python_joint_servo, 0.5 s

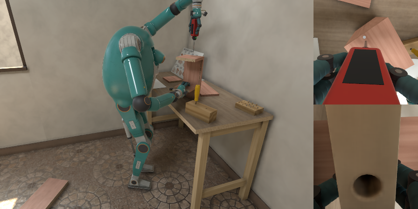R joints 19 39 -53 110 0 7 31, 366 29 866, 46 89 0, -1 1 100, 11, tips 0 -15 144, 12 13 146, -12 13 146. L joints 127 57 -79 92 -54 101 0, 396 97 1238, -1 -3 -100, 40 -92 3, 35, tips 0 25 143, 12 -27 146, -12 -27 146. Torso joints 485. Base. Camera 234 -1325 1325, -6 91 -41, 100 7 1
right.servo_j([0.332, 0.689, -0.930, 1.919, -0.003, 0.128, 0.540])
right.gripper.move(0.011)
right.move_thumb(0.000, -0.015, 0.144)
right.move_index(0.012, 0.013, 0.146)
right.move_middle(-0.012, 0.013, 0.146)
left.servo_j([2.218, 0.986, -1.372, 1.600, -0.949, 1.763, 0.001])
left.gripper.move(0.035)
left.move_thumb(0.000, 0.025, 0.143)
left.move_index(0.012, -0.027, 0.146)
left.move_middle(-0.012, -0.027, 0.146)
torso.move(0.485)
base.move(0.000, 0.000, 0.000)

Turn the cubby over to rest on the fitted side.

right.servo_j([0.393, 0.686, -0.964, 1.952, 0.016, 0.016, 0.564])
right.gripper.move(0.000)
right.move_thumb(0.000, 0.026, 0.114)
right.move_index(0.012, -0.022, 0.124)
right.move_middle(-0.012, -0.021, 0.126)
left.servo_j([2.233, 0.981, -1.364, 1.558, -0.938, 1.799, -0.016])
left.gripper.move(0.020)
left.move_thumb(0.000, -0.019, 0.116)
left.move_index(0.012, 0.011, 0.129)
left.move_middle(-0.012, 0.011, 0.129)
